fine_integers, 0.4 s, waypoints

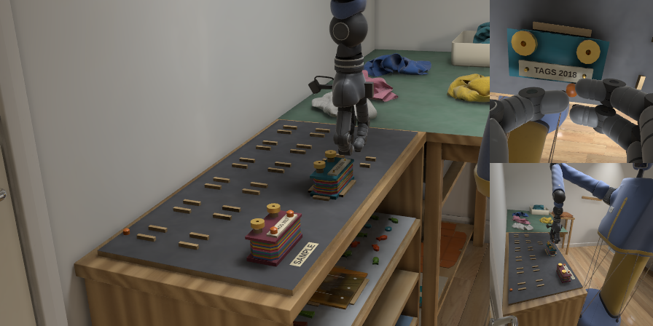R 541 -125 93, -1 1 -100, 27 -96 -1, 3, tips 0 -14 158, 15 13 161, -15 9 159. Base. Camera -188 1099 617, 60 -72 -36, -78 -62 -6
54099,-12458,9259,-31057,-4316,97,265,0,-1399,15825,1517,1313,16054,-1517,918,15923,0,0,0

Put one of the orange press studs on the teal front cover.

54204,-14194,8053,-31114,-4403,107,0,0,-1168,15686,1517,947,15853,-1517,920,15919,-3,-4,-1
